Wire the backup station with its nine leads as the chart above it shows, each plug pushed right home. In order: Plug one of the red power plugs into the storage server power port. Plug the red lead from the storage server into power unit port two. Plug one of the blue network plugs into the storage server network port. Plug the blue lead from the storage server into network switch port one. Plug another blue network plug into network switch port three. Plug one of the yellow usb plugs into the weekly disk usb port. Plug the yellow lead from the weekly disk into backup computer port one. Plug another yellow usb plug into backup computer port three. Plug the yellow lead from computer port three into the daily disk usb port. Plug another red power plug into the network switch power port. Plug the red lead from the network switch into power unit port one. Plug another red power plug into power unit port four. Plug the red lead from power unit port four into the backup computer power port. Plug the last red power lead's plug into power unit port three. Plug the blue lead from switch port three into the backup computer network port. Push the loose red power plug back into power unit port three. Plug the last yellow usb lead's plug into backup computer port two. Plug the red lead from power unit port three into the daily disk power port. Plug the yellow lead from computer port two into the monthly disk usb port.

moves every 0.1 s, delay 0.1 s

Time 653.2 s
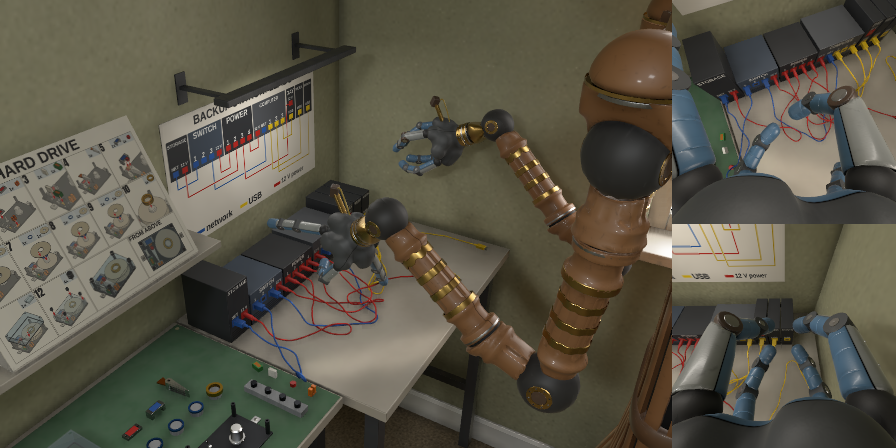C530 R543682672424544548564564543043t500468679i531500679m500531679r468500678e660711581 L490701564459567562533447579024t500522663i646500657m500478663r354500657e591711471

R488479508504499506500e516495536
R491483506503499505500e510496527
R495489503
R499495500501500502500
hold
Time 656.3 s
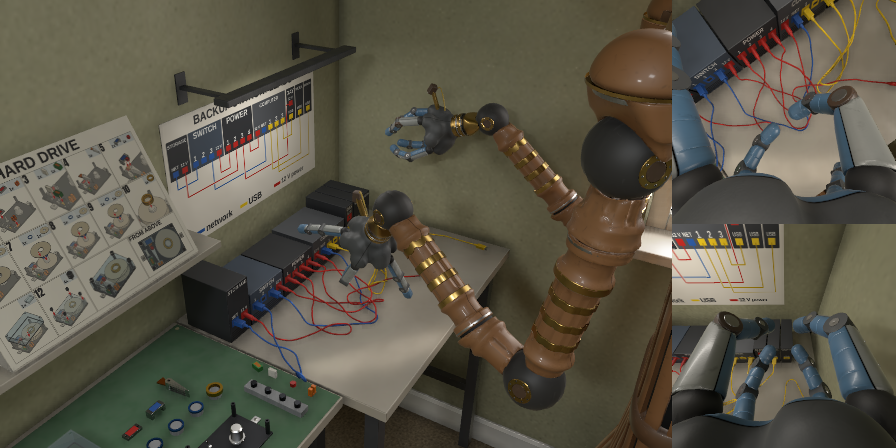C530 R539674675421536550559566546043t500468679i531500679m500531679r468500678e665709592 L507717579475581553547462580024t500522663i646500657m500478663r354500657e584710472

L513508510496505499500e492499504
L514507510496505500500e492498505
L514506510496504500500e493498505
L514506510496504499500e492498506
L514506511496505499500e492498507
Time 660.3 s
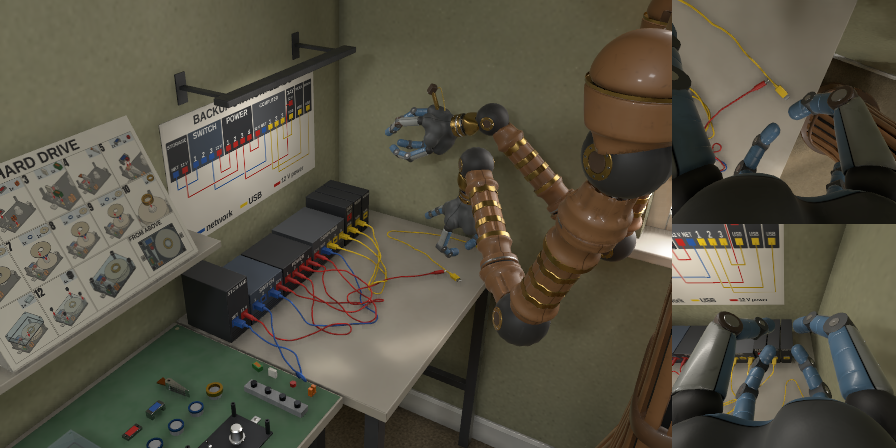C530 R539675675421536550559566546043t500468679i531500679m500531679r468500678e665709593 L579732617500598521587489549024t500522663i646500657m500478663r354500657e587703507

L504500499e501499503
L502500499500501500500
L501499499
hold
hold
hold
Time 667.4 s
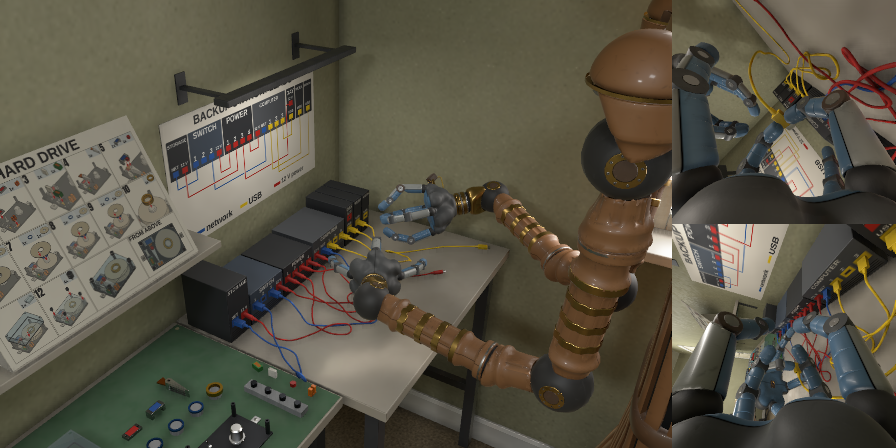C530 R528715620401514491517585451043t500468679i531500679m500531679r468500678e639702531 L517728601511516598500599484010t500514661i615500677m500485661r385500677e595711472

R495527465478495508500 L463488490515500499500
R497520475484496506500 L473492493509500499500
R498512484490497504500 L483496495
R500505492495498502500 L493498498501499500500
hold
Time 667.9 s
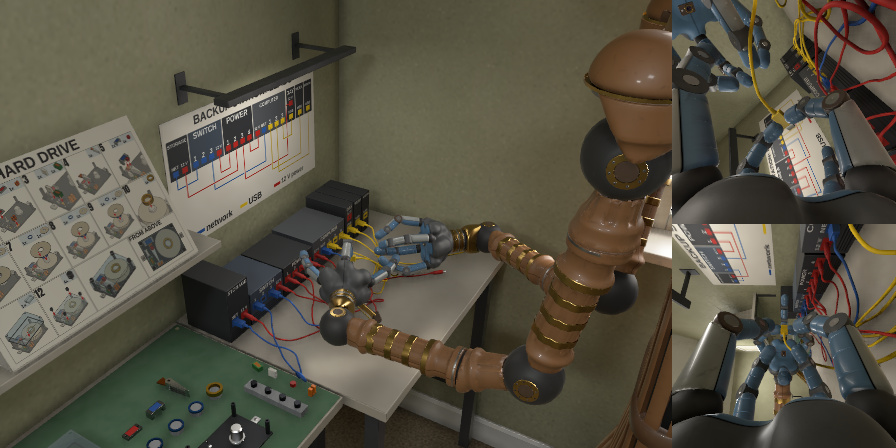C530 R526724608401500483512571430043t500468679i531500679m500531679r468500678e637700527 L503724598510500599501600500010t500514661i615500677m500485661r385500677e585710475

hold
hold
hold
hold
L501500501
L502500502
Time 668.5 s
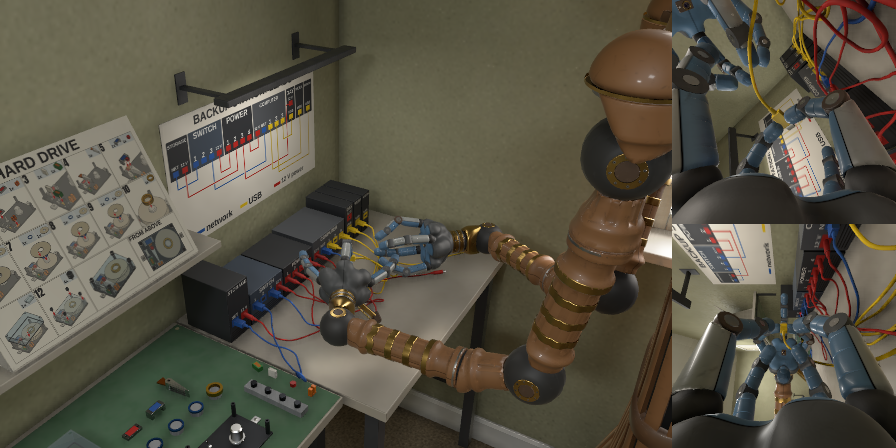C530 R526724608402500483512571430043t500468679i531500679m500531679r468500678e637700528 L503724598510500600501600500010t500514661i615500677m500485661r385500677e586710475

hold
hold
hold
R498500497t500505500i495500500m500494500r504500501e496498498
R495500493r509500501
R490499488499500499500t500505500m500494500r504500500
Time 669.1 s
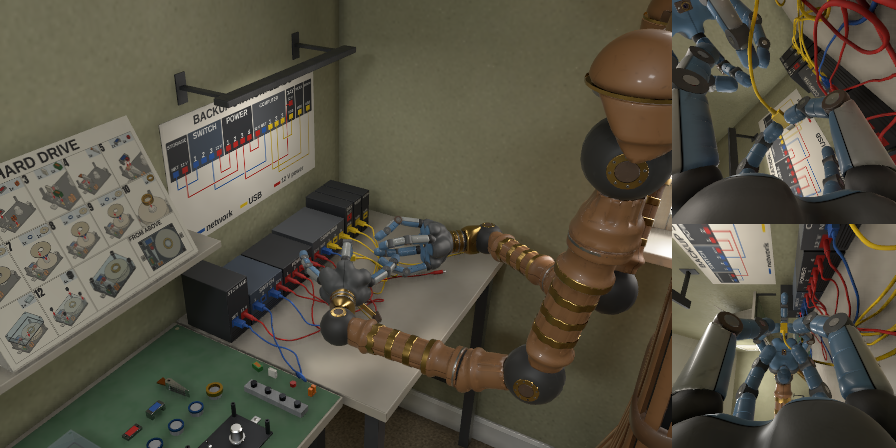C530 R525724607402500483512571430039t500471679i530500679m500529679r470500679e636699527 L504724598510500600501600500010t500514661i615500677m500485661r385500677e586710475

R486499485t500505500i495500500m500495500r506500500
R482499483t500502499i497500499m500496498r504500498
R480499484t500507497i490500496m500489495r512500495
R482500488t500501499i499500499m500498499r502500499 L501499500
R485499493t500505498i493500497m500494497r506500497
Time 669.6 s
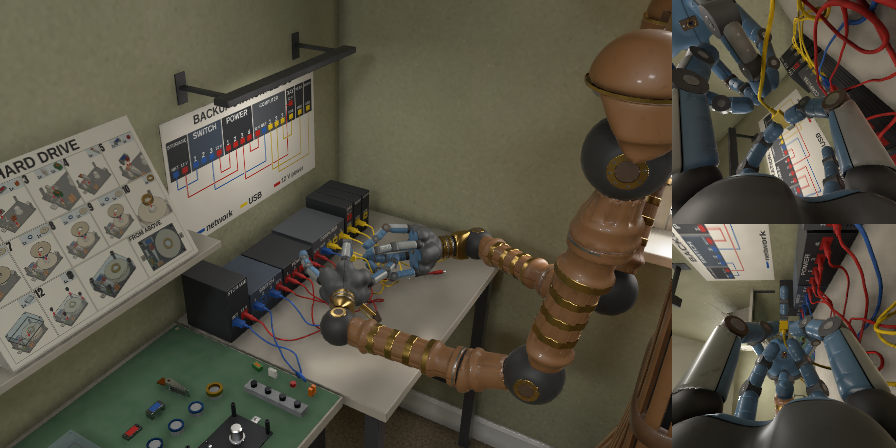C530 R515724599402501482513570430021t500478677i521500677m500519676r481500677e635697524 L504724598510500600501600500010t500514661i615500677m499485661r385500677e586710475

R491499496t500507497i490500495m500491495r509500495
R496500498499500500500t500508496i488500494m500488494r511500494
R499499499t500496503i505500504m500507504r494500504
R501499500500500500500m500512506r489500506
Rt500495504i507501505m500509506r492500506
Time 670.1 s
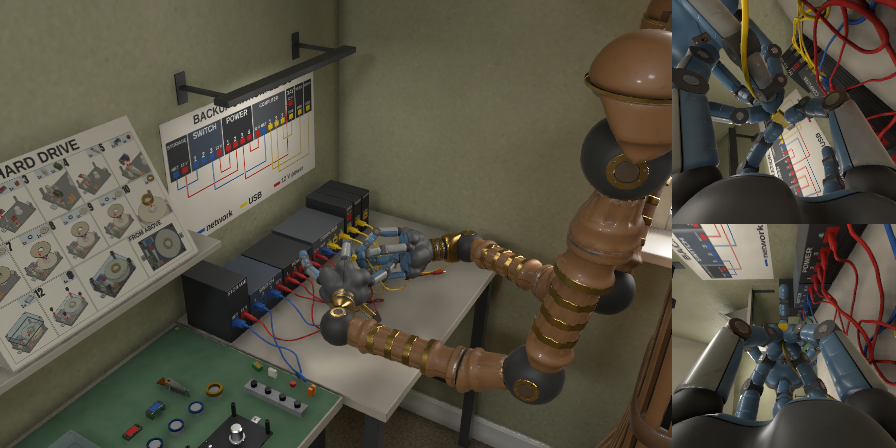C530 R511724597402501482513570429013t500482676i516500675m500515675r484500675e634697524 L504724598510500599501600500010t500514662i615500677m500485661r385500677e586710475

R501499500t500503501i498500502m500500503r501500502
Rt500505500m500497501
Rt500505500i495500500m500494500r506500500
Rt500505500i494500499m500493499r506500499
Rt500505500i494500500r506500500
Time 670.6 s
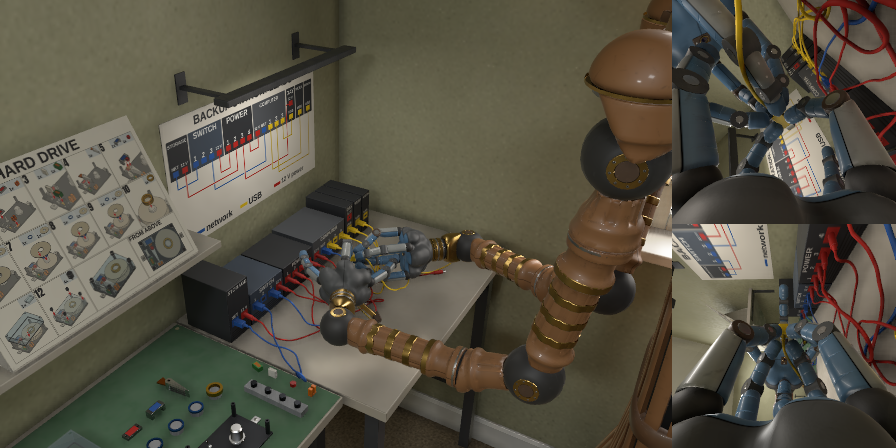C530 R511724597402501482513570430014t500483679i517500679m500517679r483500679e634697524 L504724598510500599501600500010t500514662i615500677m500485661r385500677e586710475

Rt500505500i495500500m500494500r506500500
Rt500499500i497500500m500495500r505500500
Ri500500499m500494499r501500499
Rt500503499i496500498m500497498r504500498
Rt500510496i487501493m500488493r513500493
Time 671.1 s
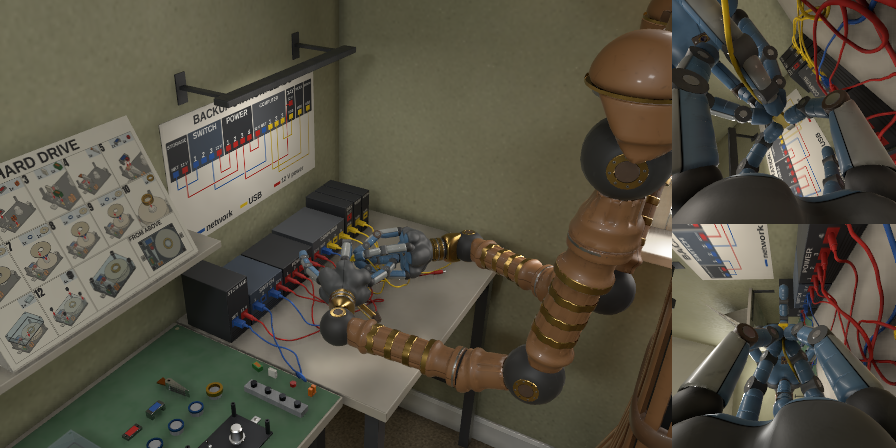C530 R511724597402501482513570430007t500485679i514499680m500511680r487500680e634697524 L503724598510500600501600500010t500514662i615500677m499485661r385500677e585710475

Rt500517491i477501486m500479486r523501486
Rt500517489i474501483m500476483r526500483
Rt500517489i474500483m499474482r528500481
hold
hold
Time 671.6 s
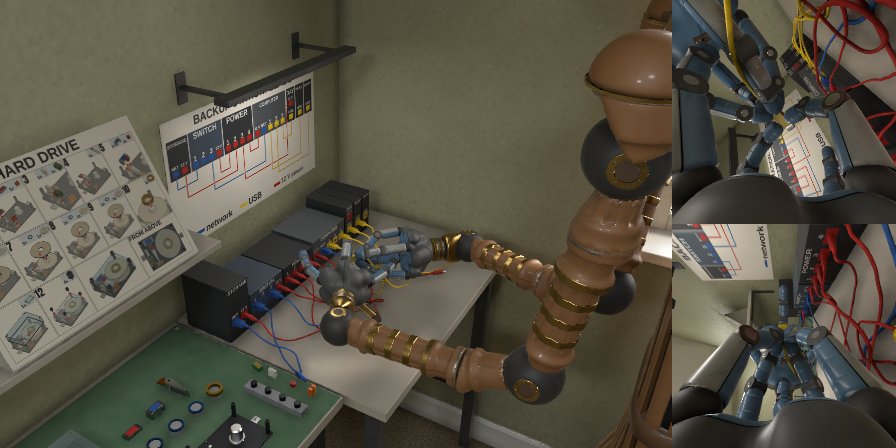C530 R511724597402501483513570430000t500490678i510500678m501509678r489500679e634697524 L504724598510500600501600500010t500514661i615500677m500485661r385500677e586710475

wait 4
Lt500493495m500511492
Lt500499500m500501500
Lt500501500m500499500
Lt500502500m500499500
Lt500503500m500499499
